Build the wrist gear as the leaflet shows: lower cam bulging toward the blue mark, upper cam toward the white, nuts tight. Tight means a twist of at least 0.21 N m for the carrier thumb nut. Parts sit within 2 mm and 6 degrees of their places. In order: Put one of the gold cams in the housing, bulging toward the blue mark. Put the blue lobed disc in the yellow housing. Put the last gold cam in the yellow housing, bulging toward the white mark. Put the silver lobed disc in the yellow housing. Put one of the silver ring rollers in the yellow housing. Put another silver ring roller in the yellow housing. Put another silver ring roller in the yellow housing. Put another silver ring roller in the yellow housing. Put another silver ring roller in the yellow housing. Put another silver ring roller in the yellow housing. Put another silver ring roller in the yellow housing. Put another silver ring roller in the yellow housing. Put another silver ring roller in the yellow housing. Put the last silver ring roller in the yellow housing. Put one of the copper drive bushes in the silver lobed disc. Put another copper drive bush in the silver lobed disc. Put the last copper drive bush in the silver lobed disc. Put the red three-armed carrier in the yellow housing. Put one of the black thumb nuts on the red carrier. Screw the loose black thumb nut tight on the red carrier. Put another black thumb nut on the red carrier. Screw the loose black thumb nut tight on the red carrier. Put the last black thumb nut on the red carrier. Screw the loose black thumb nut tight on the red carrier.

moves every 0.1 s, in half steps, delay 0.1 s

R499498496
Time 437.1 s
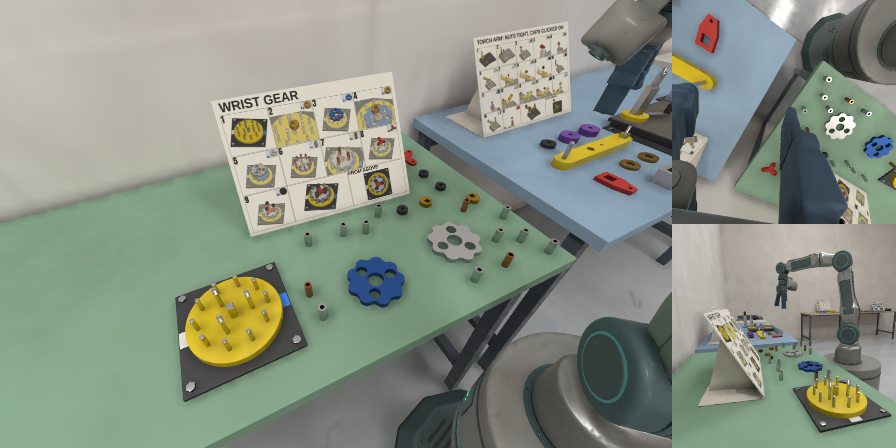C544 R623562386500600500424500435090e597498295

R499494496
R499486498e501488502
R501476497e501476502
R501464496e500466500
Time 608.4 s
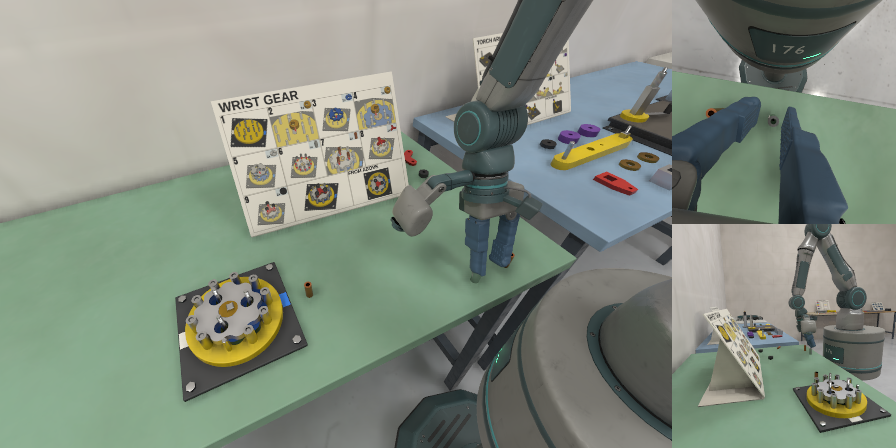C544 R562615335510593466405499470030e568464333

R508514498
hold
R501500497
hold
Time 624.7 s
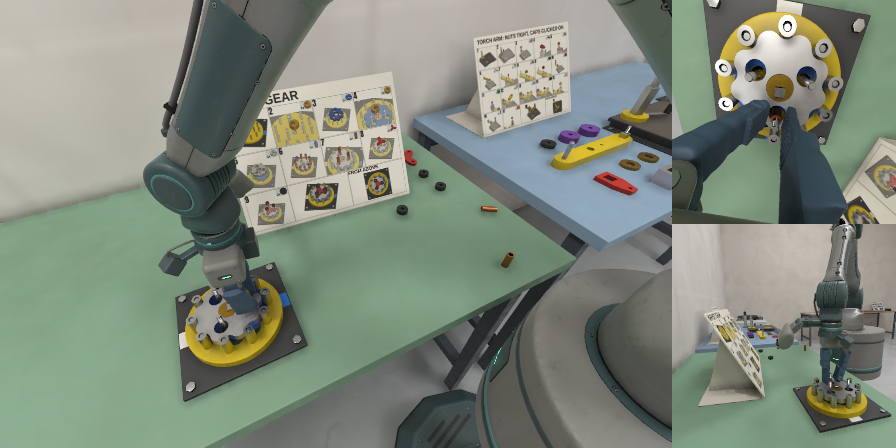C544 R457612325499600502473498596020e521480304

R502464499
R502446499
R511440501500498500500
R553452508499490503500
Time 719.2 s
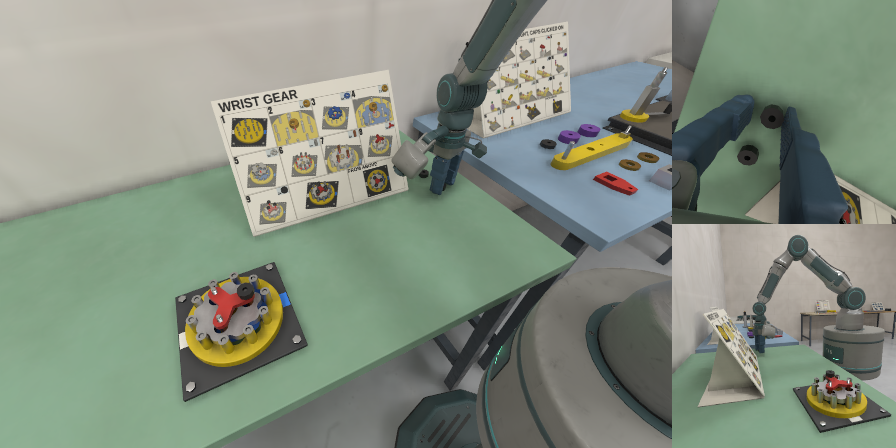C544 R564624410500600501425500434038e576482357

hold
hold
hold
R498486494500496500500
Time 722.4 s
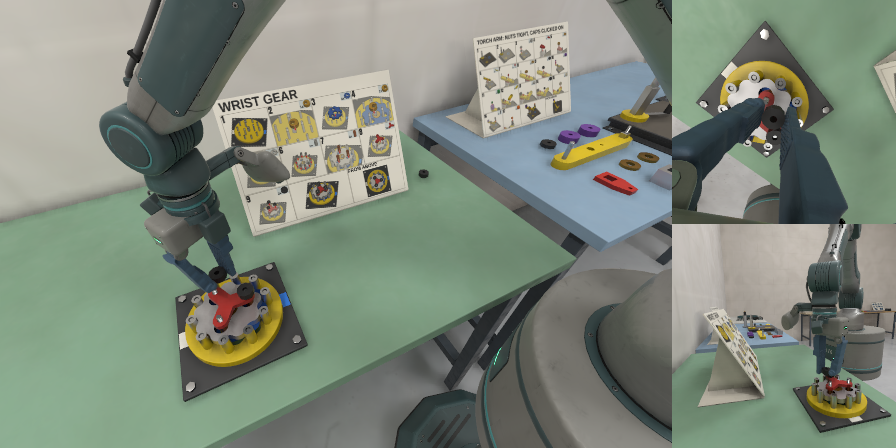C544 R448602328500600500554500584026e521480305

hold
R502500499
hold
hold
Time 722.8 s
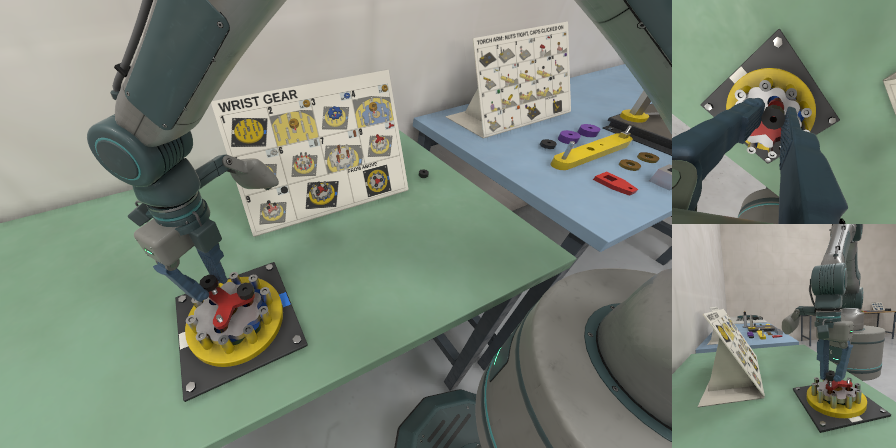C544 R445604327500600500551500586026e519483304

hold
hold
R505496503
hold
R505496503
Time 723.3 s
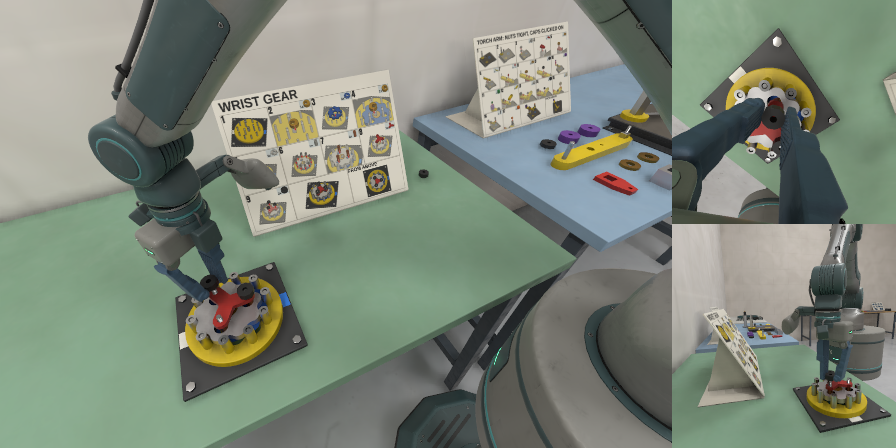C544 R446604327500600500551500586026e519483304

hold
hold
R503500497
R503504497
R501506497
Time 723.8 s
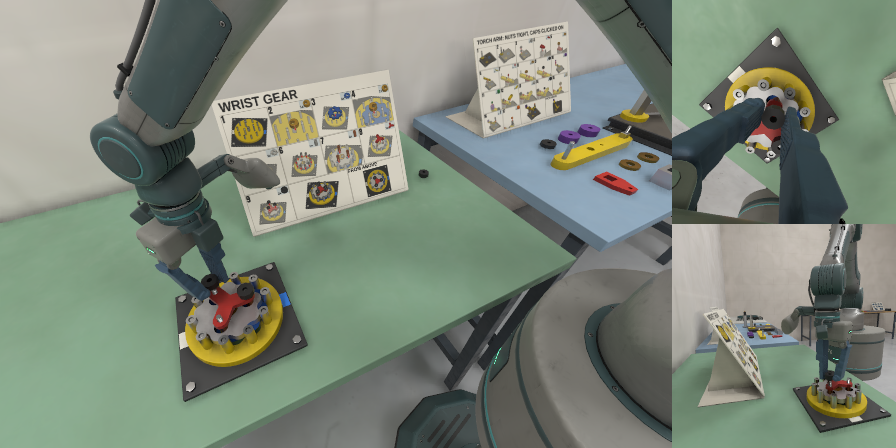C544 R446604327500600500551500586026e519483304

R502506499
R502506499
R504504501
R504502501
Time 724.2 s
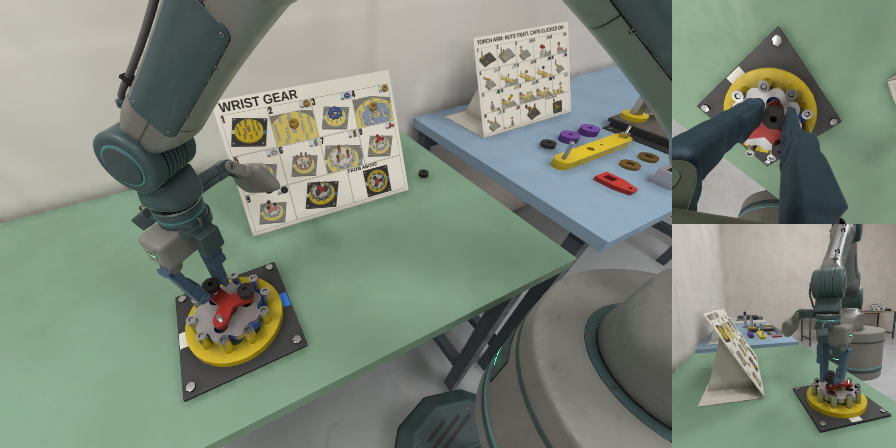C544 R446606327500600500551500586026e518484304

R502502499
R502500499
hold
hold
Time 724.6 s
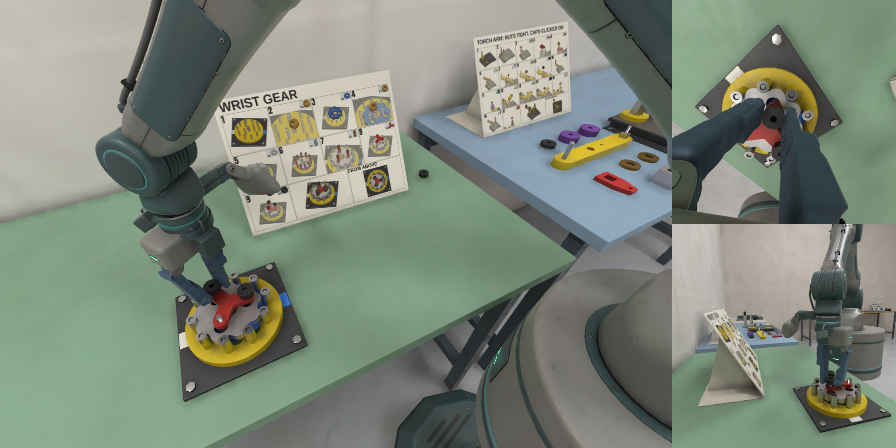C544 R446607327500600500551500586026e518484304

R507498496501548502500
R510498493501598502500
R510498491500616500500
R509498489498616501500
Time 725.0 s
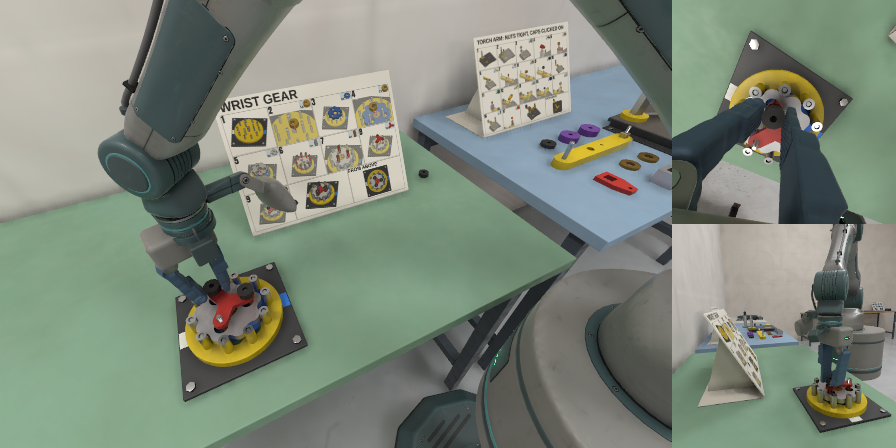C544 R447607326499600501585500553026e518483304

R505498488498616501500
R502498487498616501500
R500498487498616501500
R496498489498616501500
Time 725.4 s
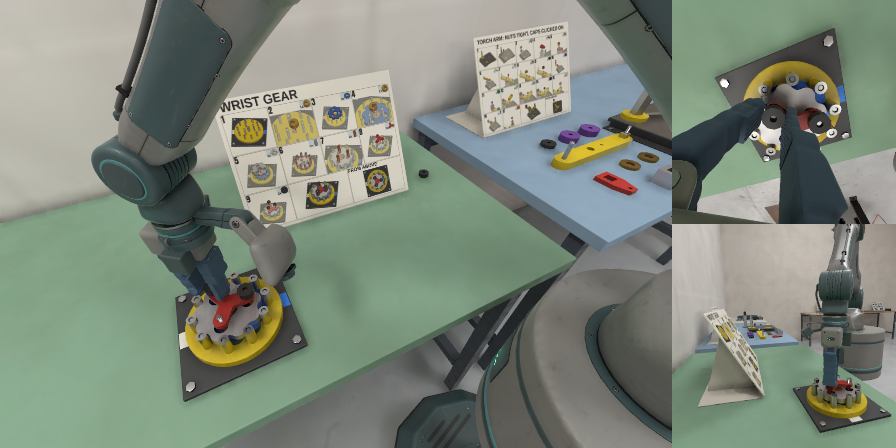C544 R447607323500600501595500468026e518483302

R494498489499616503500
R493498492499616503500
R492498494499618503500
R491498497501618502500
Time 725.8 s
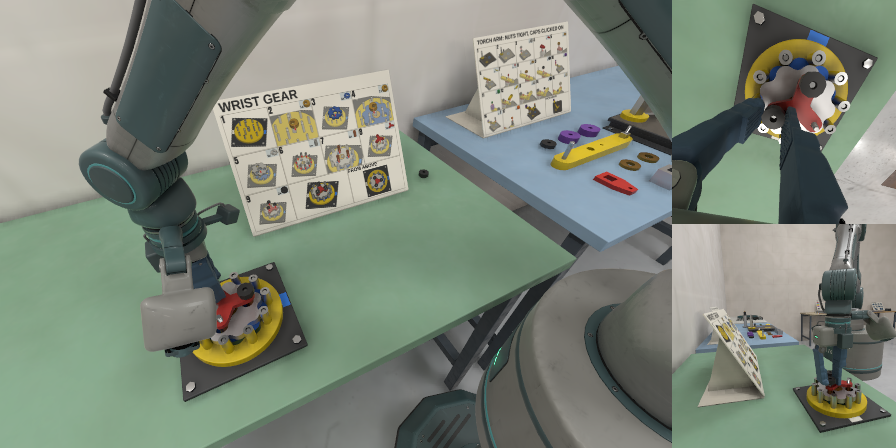C544 R445607321500600500535500406026e517484301

R490496501501616502500
R490496503501616502500
R492496507501616502500
R492496509501616502500
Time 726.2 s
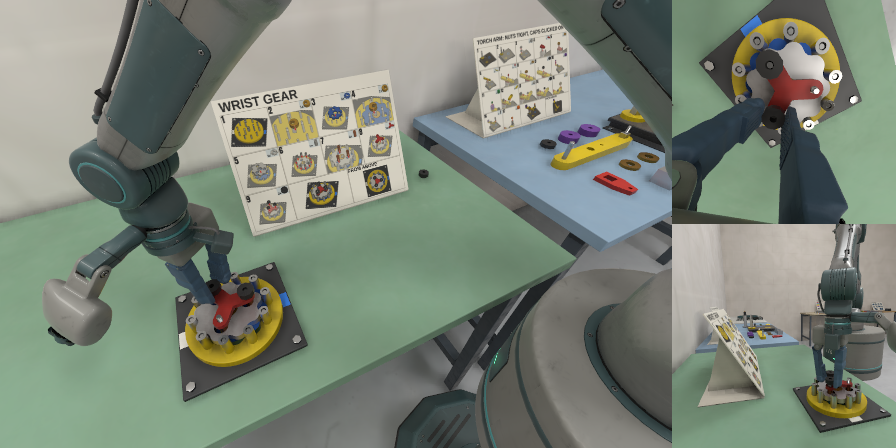C544 R442607321500600500449500414026e516486302

R495496510503616501500
R497496511503616501500
R500496513502616499500
R502496514502616499500
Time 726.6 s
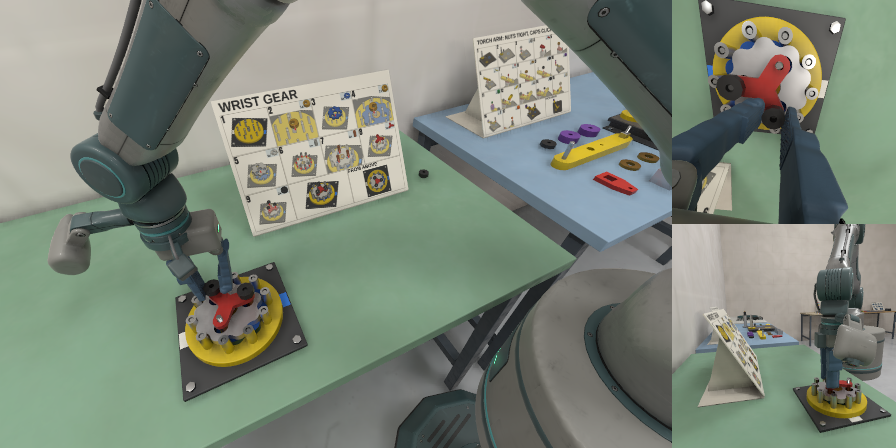C544 R441607324499600499401499485026e515487303

R506496513502616499500
R508496512502616499500
R511496509502616499500
R513496508502616499500
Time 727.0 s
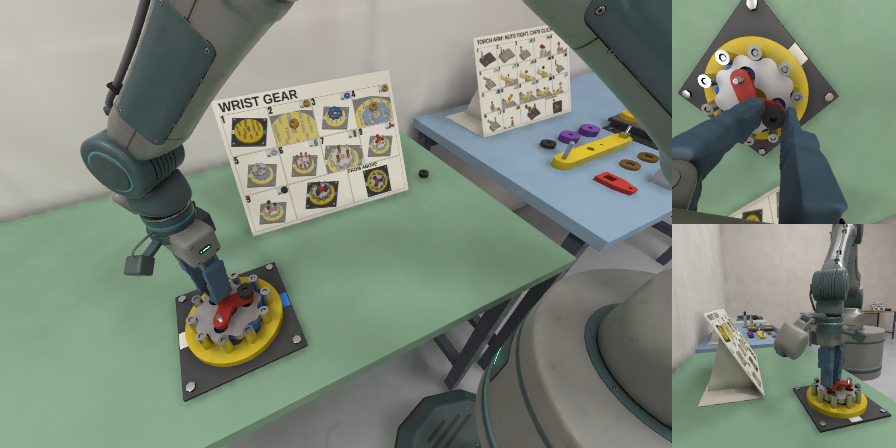C544 R442607326499600500426500567026e516487304

R514496506500616500500
R514496504500608500500
R511496501499568498500
R504496501499524498500
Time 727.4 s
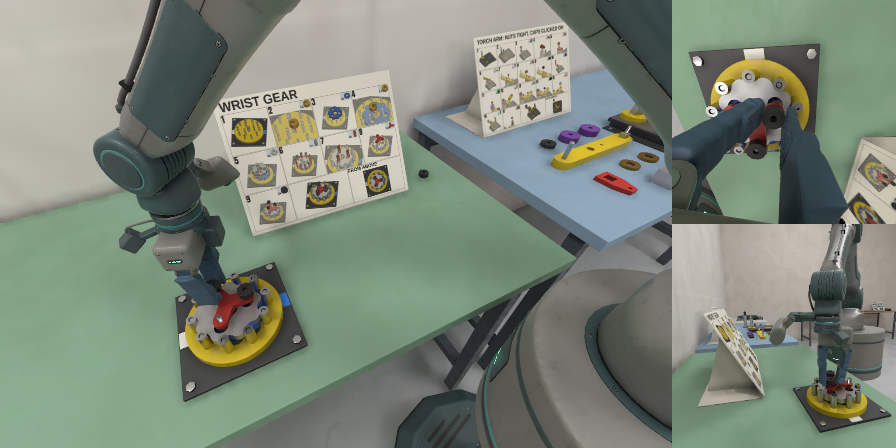C544 R444607327498600500499500600026e517485305

hold
R503496501
R503496501500500500515
R503496501500500500510
hold
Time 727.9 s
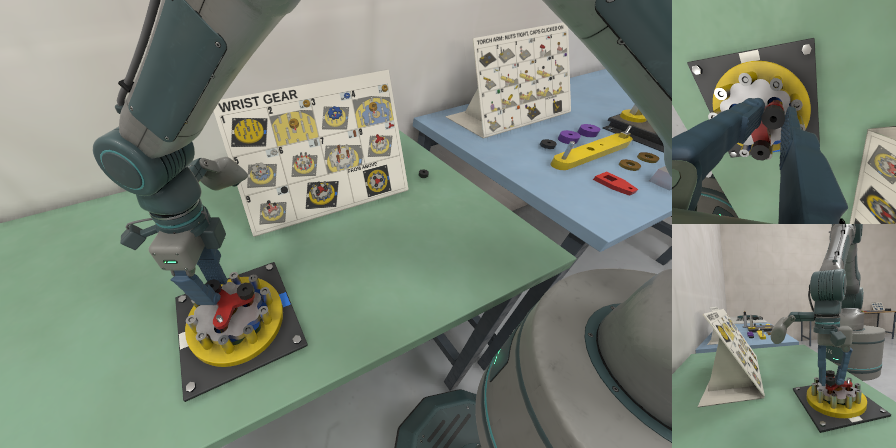C544 R444607327499600500503500600026e517485305

hold
hold
R503498501
R501498504500492500500
R497496503500450500500
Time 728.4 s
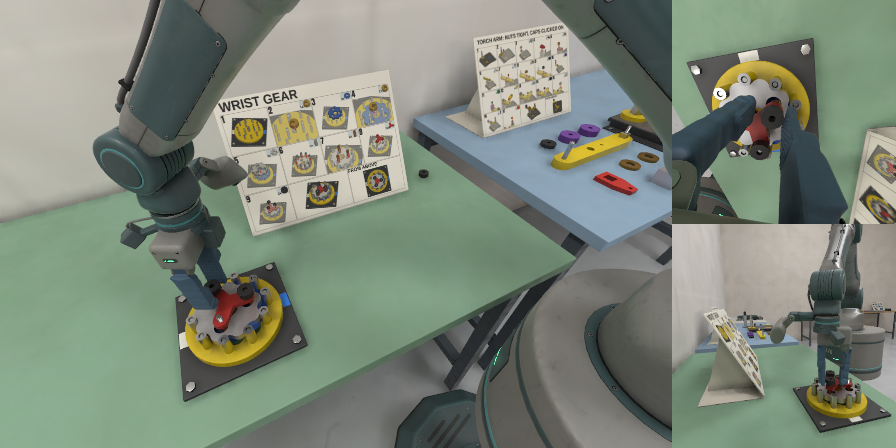C544 R444607328499600500503500600036e517485305

R491496499500406500500
R487498494500386500500
R489498491501384502500
R492496488501384502500
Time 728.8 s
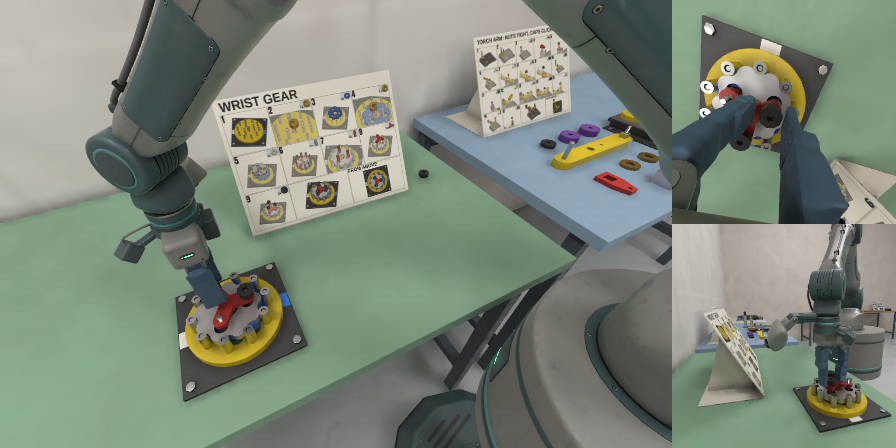C544 R442607328500600500447500585036e516487305

R495496485500384500500
R497496484500384500500
R499498484498382501500
R505498484498382501500
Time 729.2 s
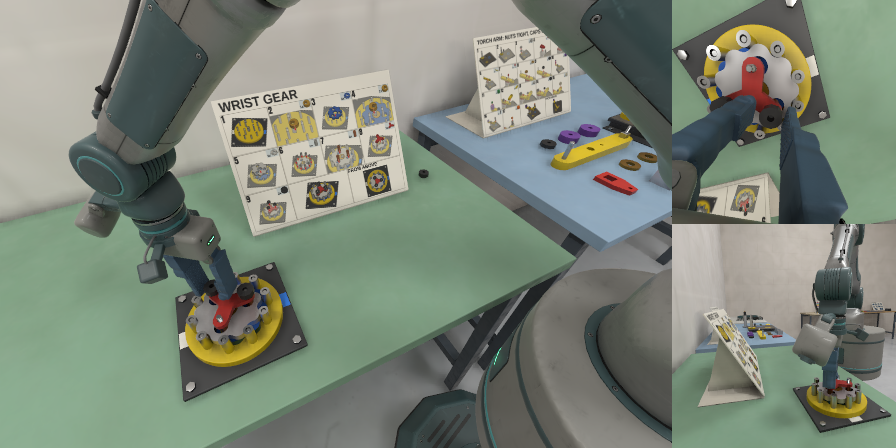C544 R440607325500600501401500512036e515488303

R510498484498384501500
R512496486498386501500
R515496487500384500500
R516496491500384500500
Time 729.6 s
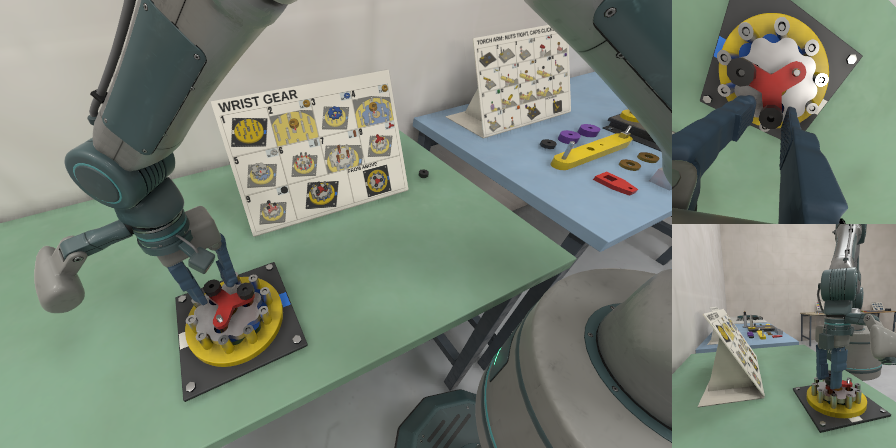C544 R441607321500600500428500431036e515486302

R519496494500384500500
R518496498500384500500
R519498500500384500500
R518498505499384498500
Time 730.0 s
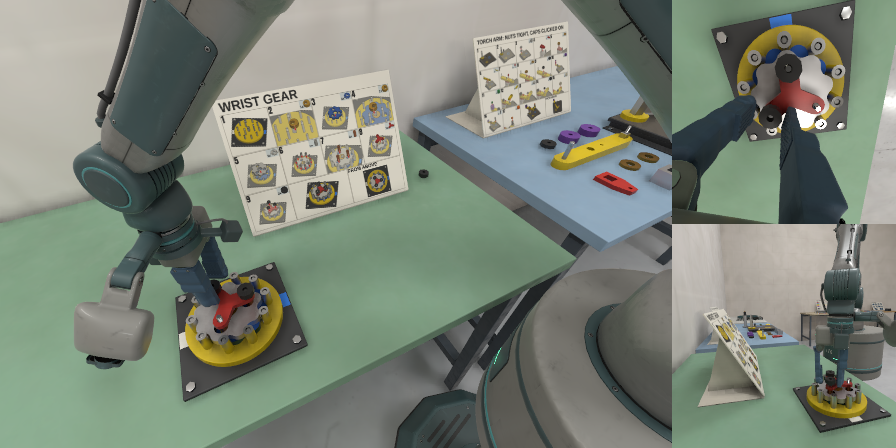C544 R444607320499600501509501400036e517484301

R518496509499384498500
R514496512500384500500
R513498515500384500500
R509498516502384499500
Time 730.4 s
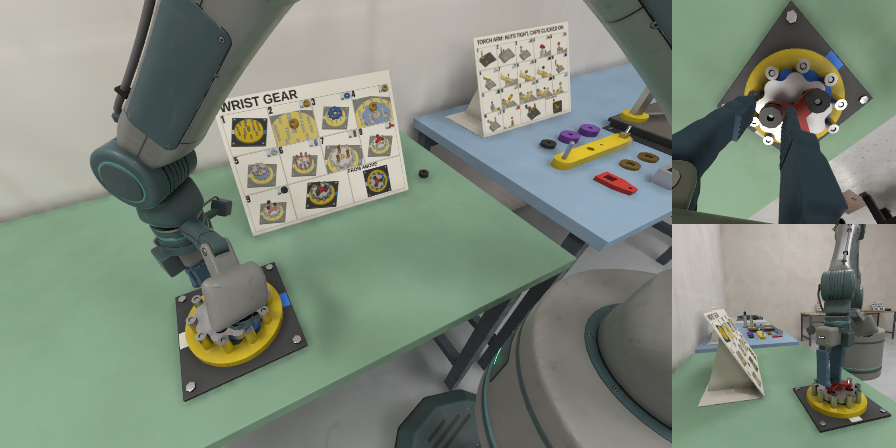C544 R447607322499600500583501444036e519482302

R505498515502384499500
R500496515502384499500
R499496515500384500500
R494496514500384500500
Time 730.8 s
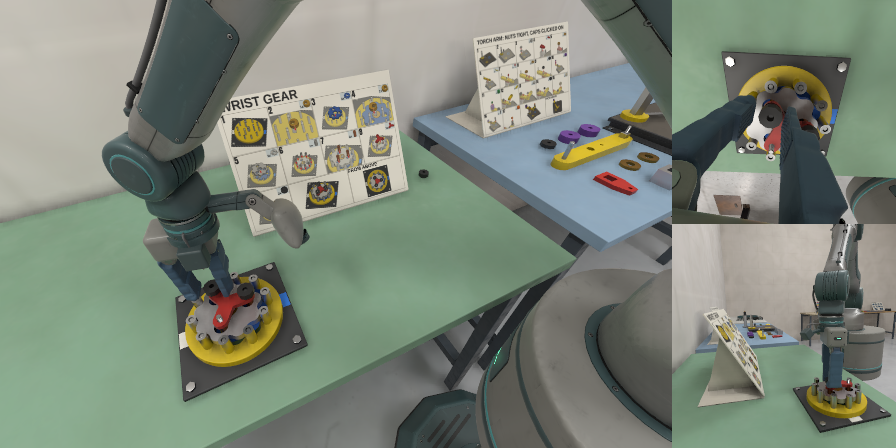C544 R448607325499600500596501529036e519483304

R494498513502392499500
R496498508502432499500
R499496503501476502500
hold
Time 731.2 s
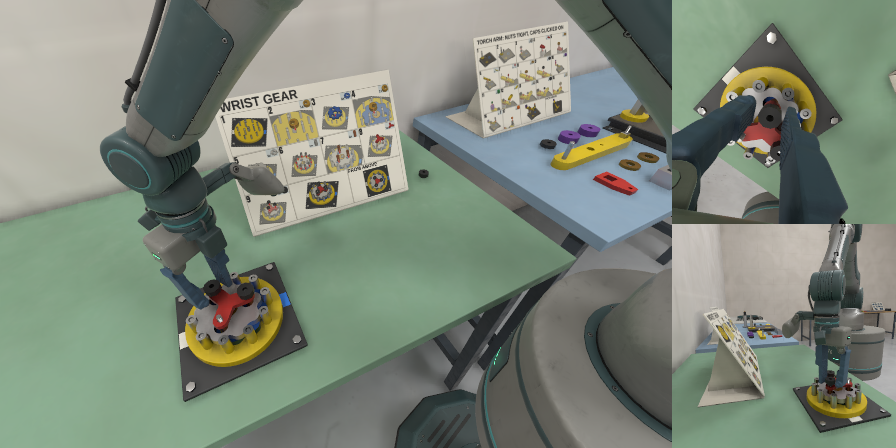C544 R446607328500600500552500586036e518484305

hold
R501496497500502500482
R500498494
R501498496
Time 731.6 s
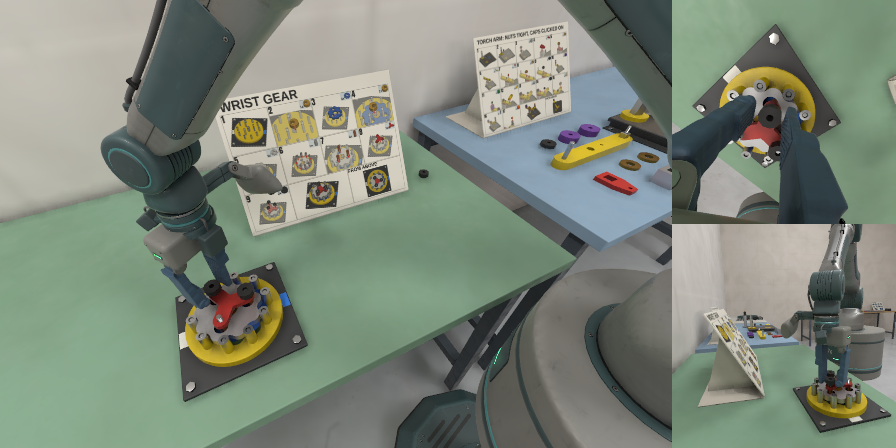C544 R446607328499600500551500586036e518484305

R501496497500508500500
R507496496500550500500
R510498493500594500500
R511496488500614500500
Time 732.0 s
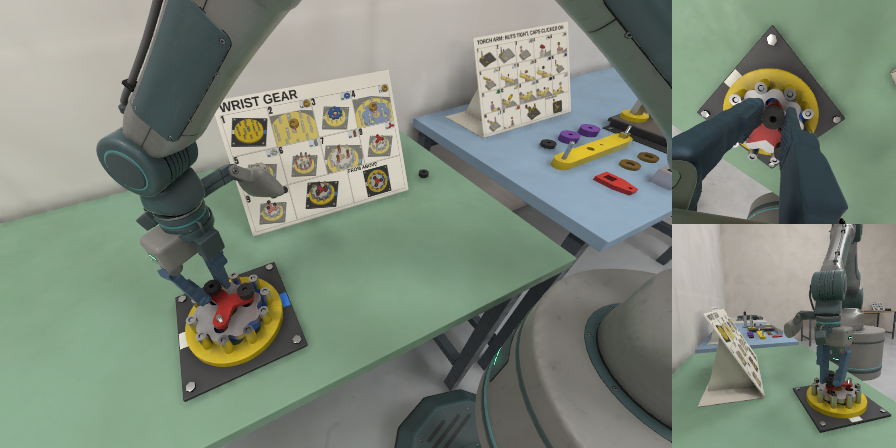C544 R446607327500600500564500577026e518484304

R508496487500616500500
R506496486498616501500
R502496487498616501500
R500496487498616501500
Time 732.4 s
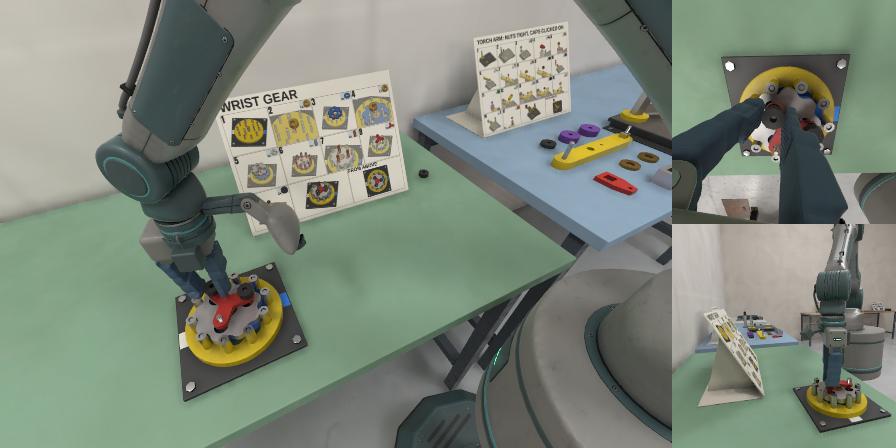C544 R447607324500600501600500500026e518483303

R496496489499616503500
R494496489499616503500
R493496492499616503500
R490496495499616503500
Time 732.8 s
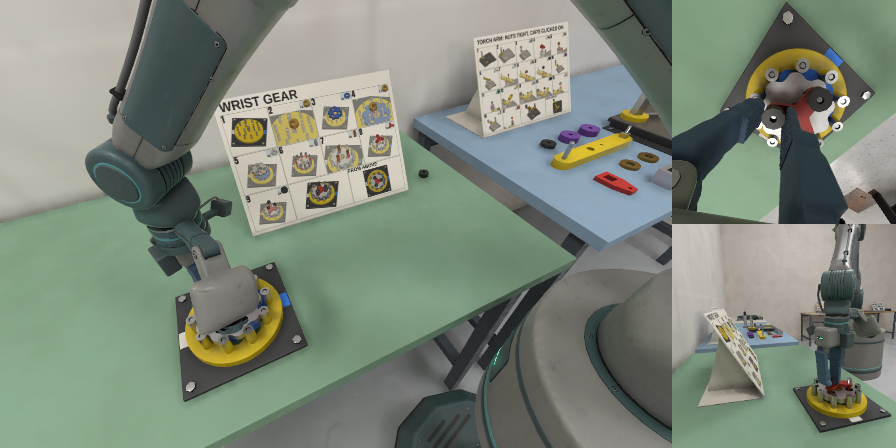C544 R446607322500600500563500423026e518483302

R489496497501616502500
R489496499501616502500
R489496504501616502500
R491496505501616502500
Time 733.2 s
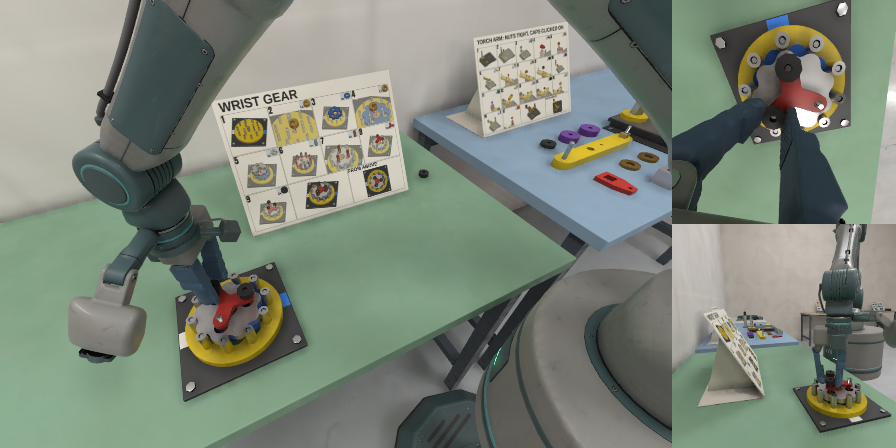C544 R443607321500600500480500402026e516485301

R492496509501616502500
R495496510503616501500
R495496512503616501500
R500496513503618501500
